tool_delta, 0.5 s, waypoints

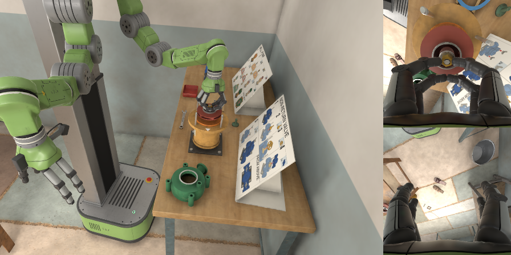R -328 532 419, 0 100 0, 92 0 -39, 126, tips 18 -74 147, 18 74 147, -18 74 147, -18 -74 147. L 116 621 918, 2 100 -7, 96 0 27, 16, tips 19 15 132, 18 -17 131, -18 -7 131, -18 7 131. Base. Camera 836, 3 62 78, 100 -5 0

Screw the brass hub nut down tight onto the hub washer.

R500500500i500500500m500500500r500500500 L501501502499500492484t499479486i500528481m500526478r500473478 B500500500
